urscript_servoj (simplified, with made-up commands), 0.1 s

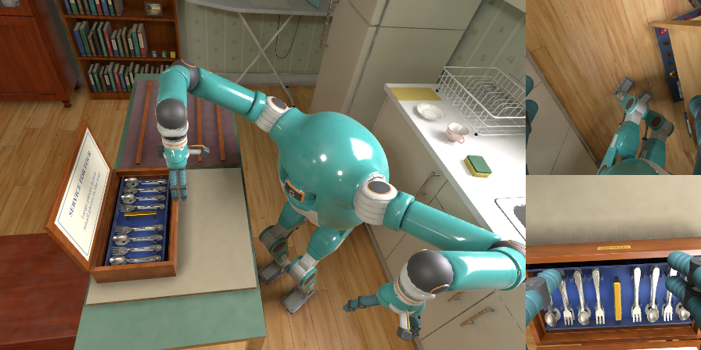R joints 140 66 -80 94 116 -101 2, 497 -148 214, 1 1 -100, 51 86 1, 90, tips 0 -54 146, 12 53 146, -12 53 147. L joints 121 126 -68 120 -62 108 -28, 319 440 186, -1 0 -100, 57 -82 -1, 126, tips 0 75 145, 12 -74 147, -12 -74 147. Torso joints 366. Base. Camera 747 426 914, -48 -48 -73, -77 63 10
right: servoj([2.4348, 1.1512, -1.3991, 1.6489, 2.0266, -1.7575, 0.0351])
right: rq_move(74)
right: set_thumb([0.000, -0.054, 0.146])
right: set_index([0.012, 0.053, 0.146])
right: set_middle([-0.012, 0.053, 0.147])
left: servoj([2.1200, 2.1924, -1.1798, 2.0880, -1.0869, 1.8817, -0.4930])
left: rq_move(0)
left: set_thumb([0.000, 0.075, 0.145])
left: set_index([0.012, -0.074, 0.147])
left: set_middle([-0.012, -0.074, 0.147])
set_torso([0.366])
set_base([0.000, 0.000, 0.0000])

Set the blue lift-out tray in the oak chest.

halt
